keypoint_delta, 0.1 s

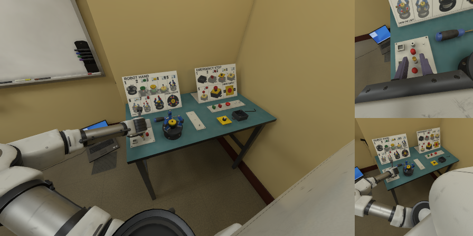R -226 514 527, -25 67 70, 94 0 34, 30. Base. Head -26 41. Camera 1452, 0 65 76, 100 0 0

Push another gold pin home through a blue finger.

R498510502 E501500
